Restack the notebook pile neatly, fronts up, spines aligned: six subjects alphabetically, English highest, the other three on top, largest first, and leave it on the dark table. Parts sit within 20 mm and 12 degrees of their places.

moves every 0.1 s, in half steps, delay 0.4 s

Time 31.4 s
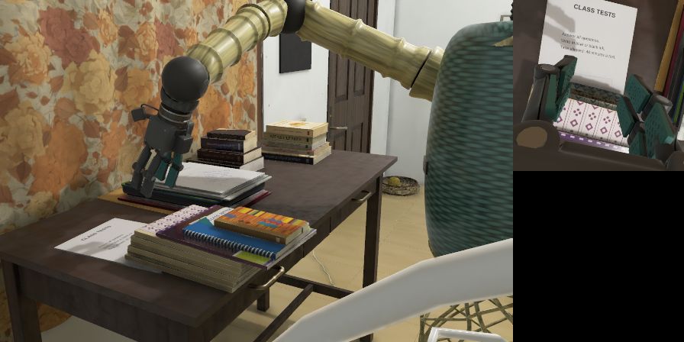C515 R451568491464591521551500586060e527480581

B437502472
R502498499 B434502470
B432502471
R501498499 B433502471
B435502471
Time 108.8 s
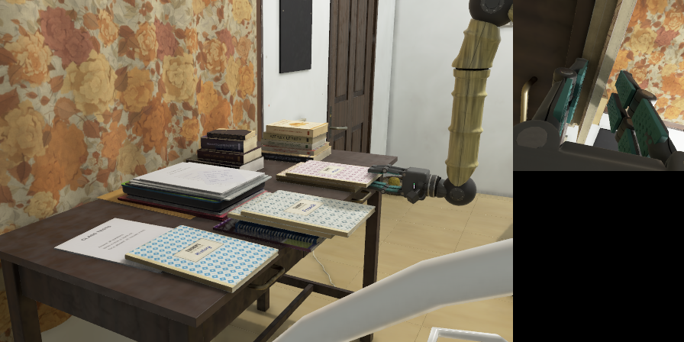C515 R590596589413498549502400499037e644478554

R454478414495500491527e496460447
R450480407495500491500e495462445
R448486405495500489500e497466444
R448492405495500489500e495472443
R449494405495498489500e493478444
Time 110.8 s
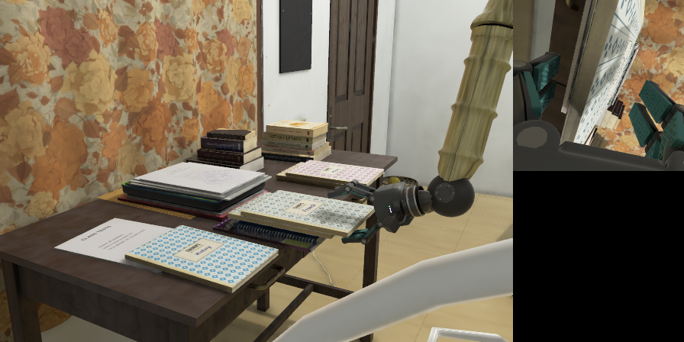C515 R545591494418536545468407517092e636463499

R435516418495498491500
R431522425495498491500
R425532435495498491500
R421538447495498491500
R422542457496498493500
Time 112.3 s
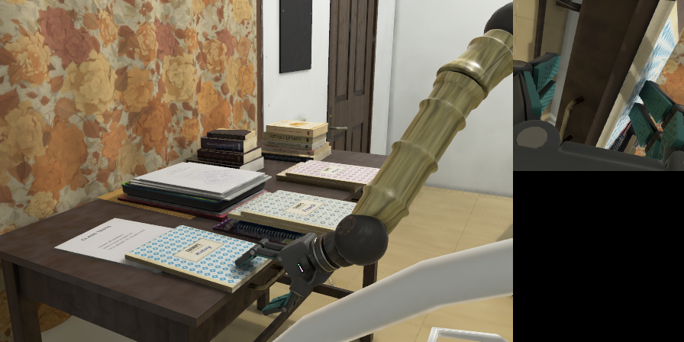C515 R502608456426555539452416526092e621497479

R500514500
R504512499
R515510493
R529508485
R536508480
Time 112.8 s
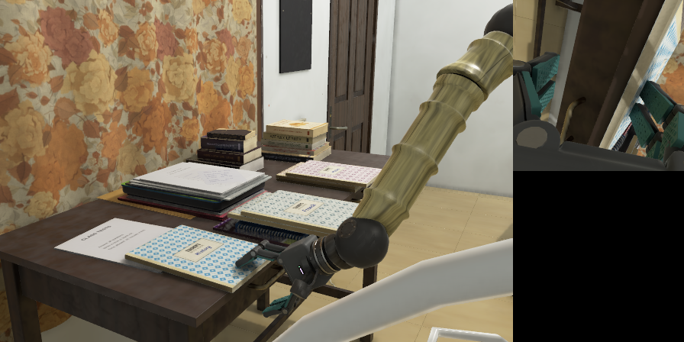C515 R502609456426554540453416526093e621498479

R534508481
R531506484
R527506487
R517506493
hold
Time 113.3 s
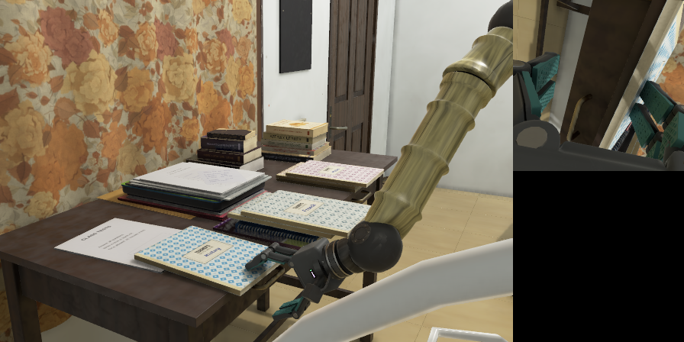C515 R508609452425553540453415525093e622494477

hold
R498492501504504507500
R496484501512508517500
R494474502515510522500
R493468504517512528500
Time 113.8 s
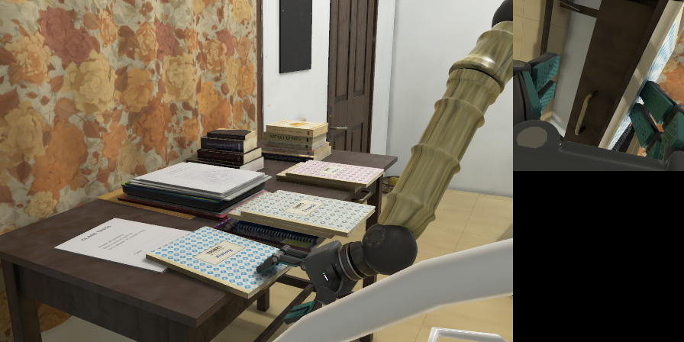C515 R512609451425554540453416525093e623493476

R493472504518510530500
R494482502520506531460
R494490502520504531460
R495496504520502531460
R494498502517500526476
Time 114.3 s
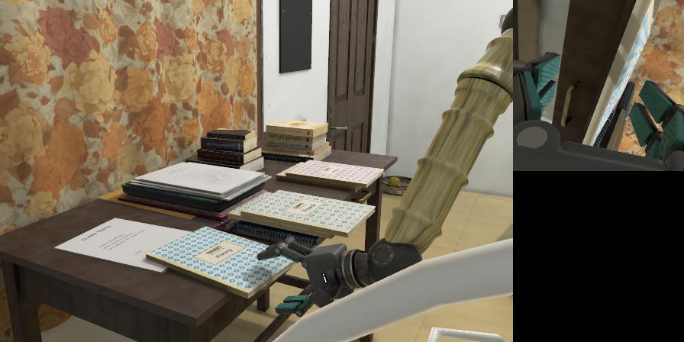C515 R510603452420531552474405516092e624497465

R496498501512500519500
R500498500507500510500
hold
hold
R500500500500500500460
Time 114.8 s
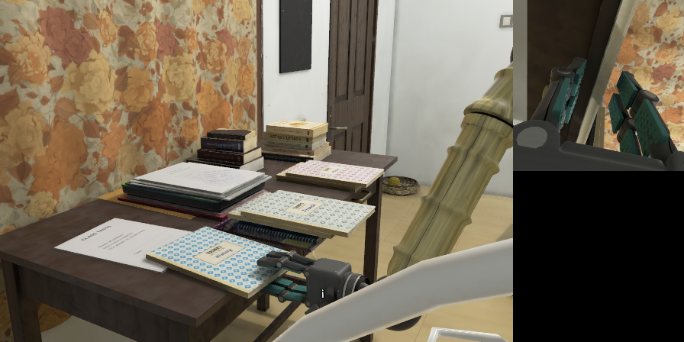C515 R508602452417502556499400501041e624507455

hold
hold
hold
R500496500
R500480500503500501500
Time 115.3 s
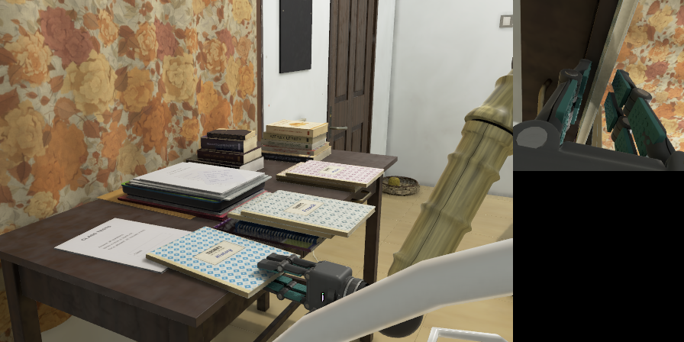C515 R508602452417500556500400500017e624508455

R500464500503500503500
R500470500
R502486499
hold
R500498500503500503500
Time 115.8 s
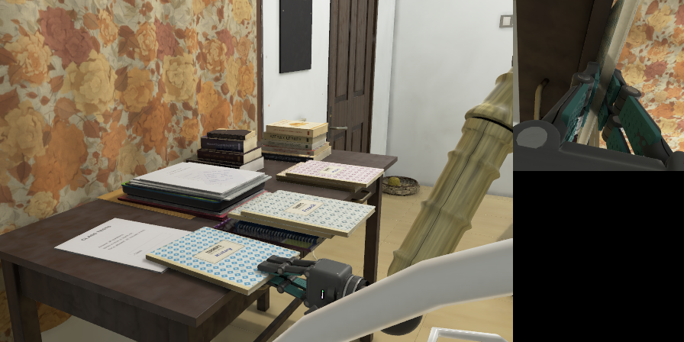C515 R508598452417499555501400500010e624506455

R501492504
R510470514501500504500
R519442528
R527418540e522414518
R530408549e528404523
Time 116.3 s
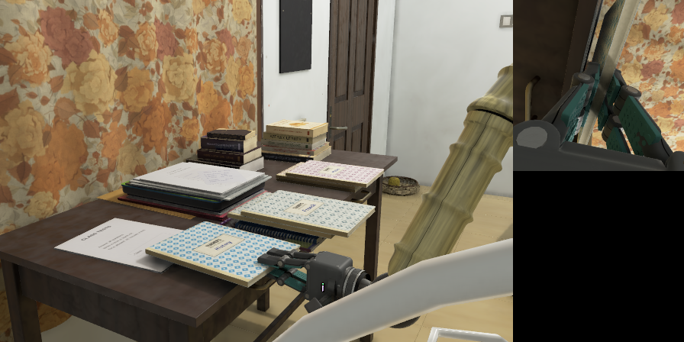C515 R508597453417499556501400499010e624505455

R533412553e531406526
R537416558503500503500e534408529
R543424564e533416534
R547432571501500504500e535420537
R550446579e533430540
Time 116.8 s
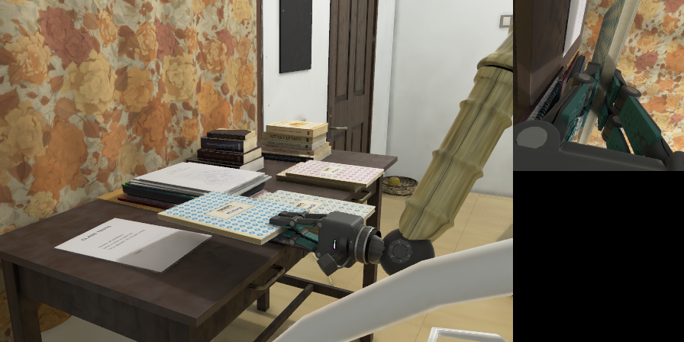C515 R516577464416499555501400499010e631482461

R553458584e530438543
R557472589503500501500e526448544
R558482591e522458545
R558492593e518468545
R559496590501500504500e514472546
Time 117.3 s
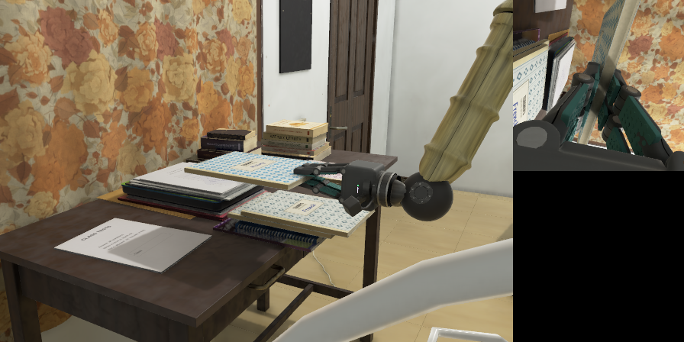C515 R529561483416498554502400499010e640461472

R559498590e513476548
R559498590e513478548
R559500589e511482549
R557498589501500502500e514482550
R557498589e514484552
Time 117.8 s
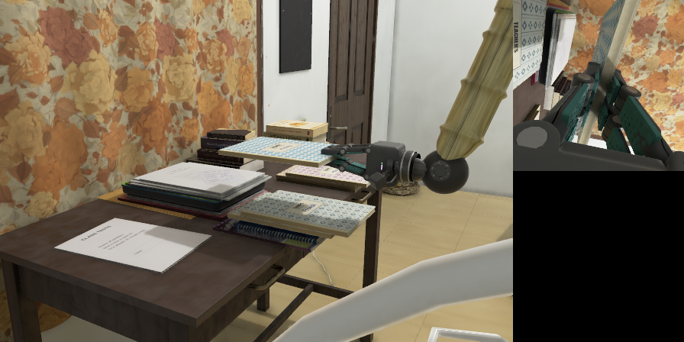C515 R545558508415498552502400499010e645451486

R559498590503500503500e513486555
R559498590503500503500e511488555
R559500589e513490555
R559502589e511494557
R559508589501500502500e510500558
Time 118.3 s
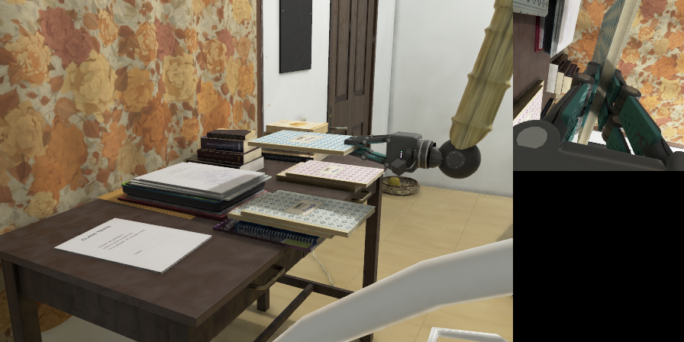C515 R562558533414498551502400499010e649446501

R557516589e504508560
R556526587e494520561
R555540581e485532561
R551550576501500504500e475546562
R547562569e468560560
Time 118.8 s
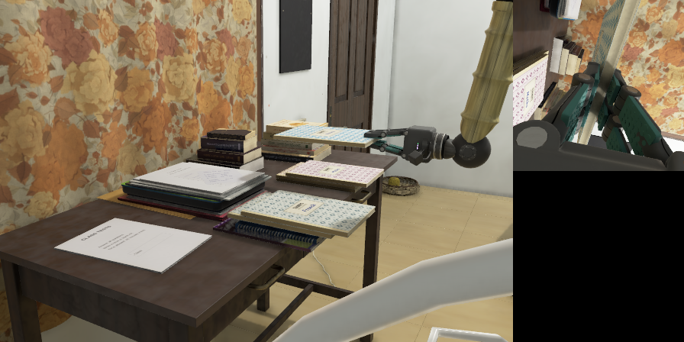C515 R578561557413498550502400499010e653445517

R540572563503500501500e463570557
R536578556e463576556
R529576552e466576552
R509566541e473568540
R484552530e477558526
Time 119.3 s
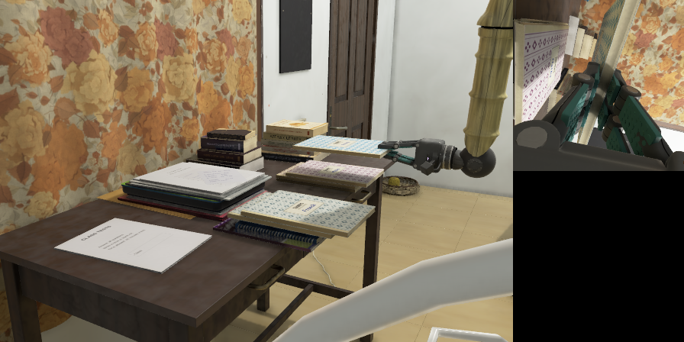C515 R591576577413498549502400499010e647459534

R467530523e485534513
R462510520e494516506
R462500520e497506503
R465502517e496506501
R478504511e496506501
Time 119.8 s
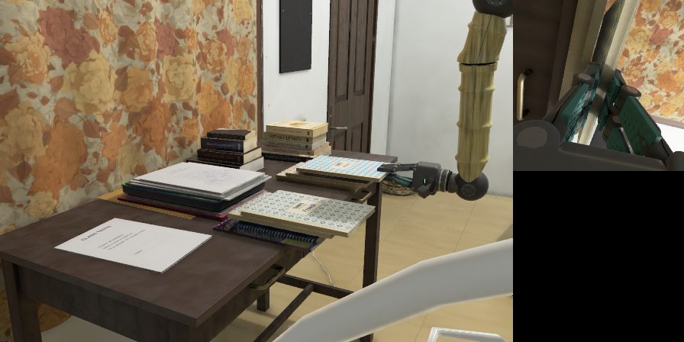C515 R591593589413497549502400499010e640475543

R496506501500500500526e496506501
R503500497
hold
hold
hold
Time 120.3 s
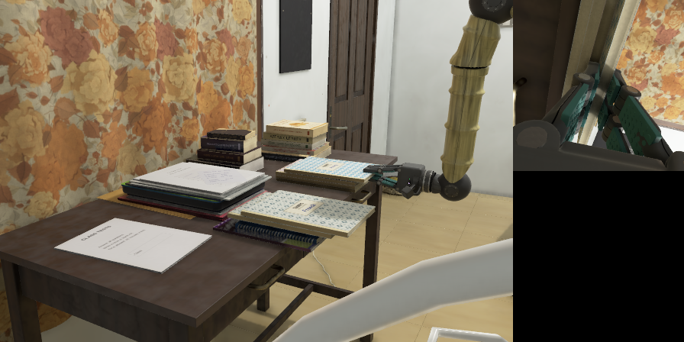C515 R584594593413498549502400499011e639477544

hold
R526498483
R553498467
R553498454
R539498444e494496481
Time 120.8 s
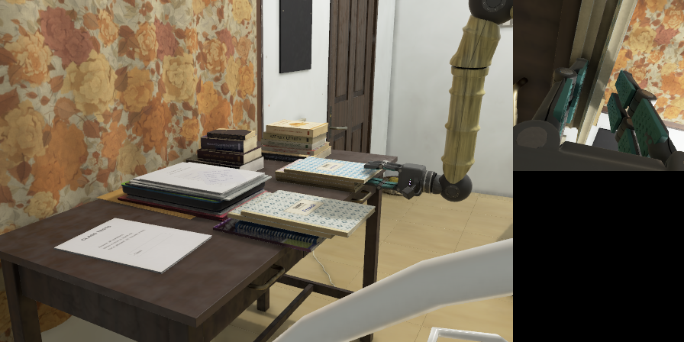C515 R584594592413498549502400499037e639477544

R524498421e487496466
R512496402500500500500e485494459
R506496391e484494455
R505496389e483498453
R504496390500500500500e485498450
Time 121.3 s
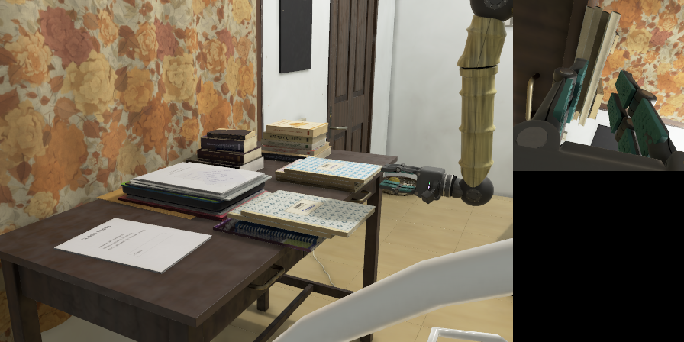C515 R595594578413498549502400499037e638476540

R504496390e484500448
R501496389e483502447
R496496392e484504448
R486498402e485502452
R477498411499500498500e490500453
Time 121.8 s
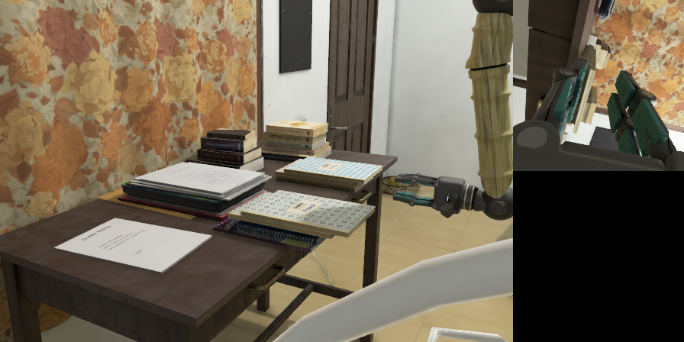C515 R597593548413498550501400499037e634475527

R462498411e493498450
R452496406e492498446
R447496403e492500446
R447494403e494502445
R447496403e494504447
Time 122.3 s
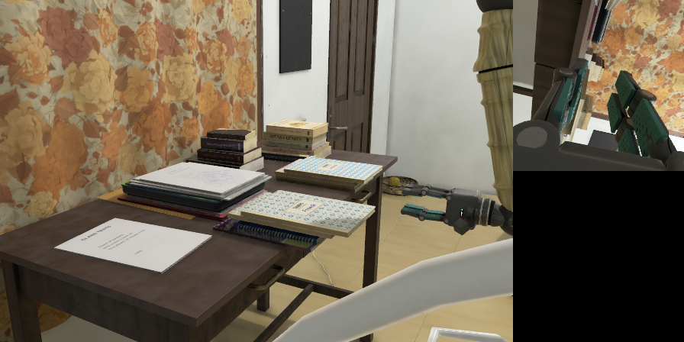C515 R591592521413499550501400500037e631475513

R448496405e495504449
R450498413499500498500e495504451
R452498427
R455496462
R458498492
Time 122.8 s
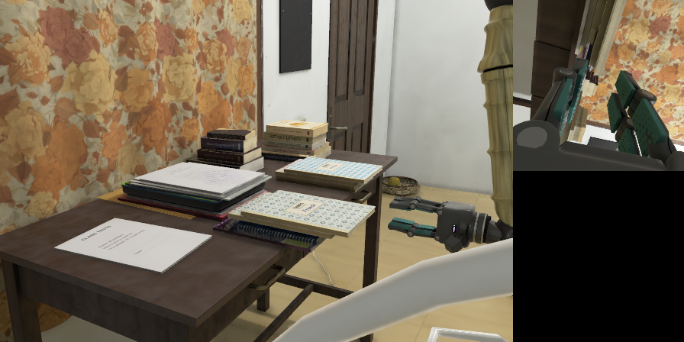C515 R577591495414499550501400499037e628476499

R474498504
hold
hold
hold
R477500513
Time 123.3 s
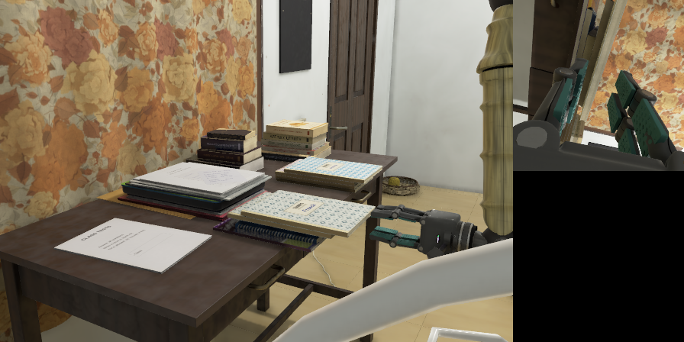C515 R565591486414500551500400500037e628478494

R455500524
R450500528
R458500526
R477500513
R493500504
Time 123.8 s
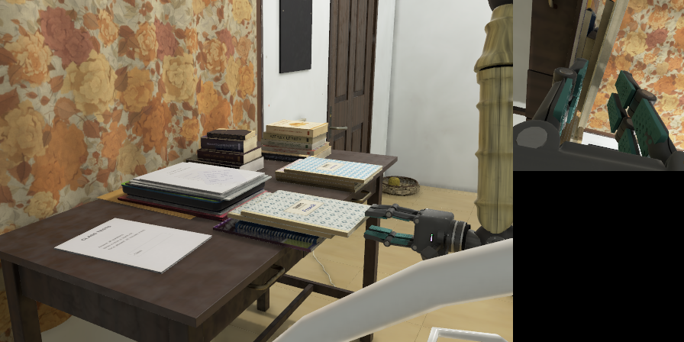C515 R562591487414500550500400500037e628478494

hold
R502500499498498501464
hold
R500500500500500500500
hold
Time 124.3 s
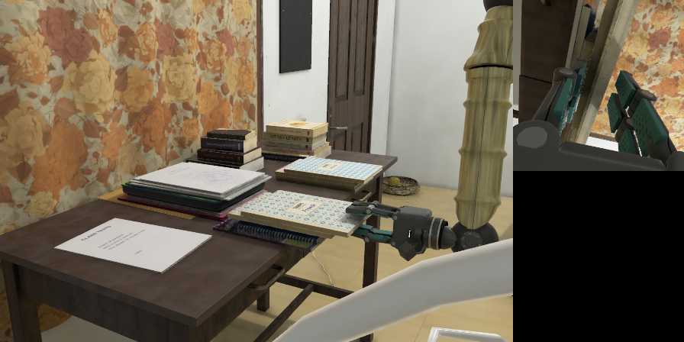C515 R554591492414500550500400500037e627478498

hold
R502498499
R502494499
R500478500501500502500
R500464500503500503500
R500470500
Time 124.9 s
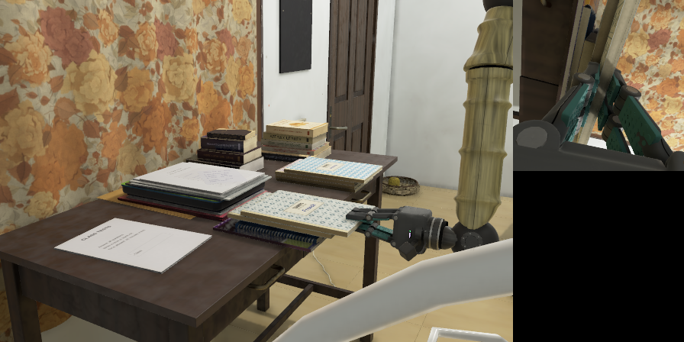C515 R555591492413500550500400500010e627478498

hold
R500498500501500504500
hold
R503496503501500504500
R513496527
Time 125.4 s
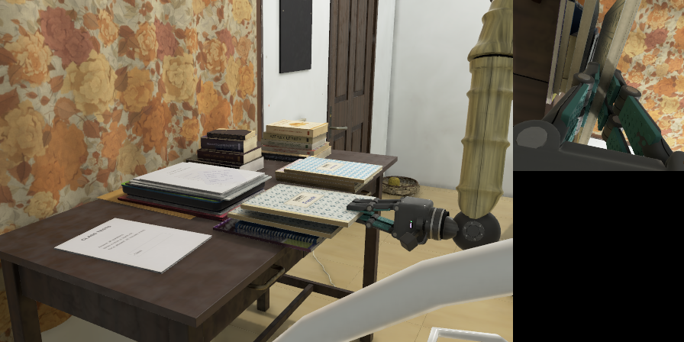C515 R555586492413500550500400500010e629474499

R525498559e506490527
R536498583e511486541
R541496592e512486553
R542496594503502503500e513488555
R540496596e513490555
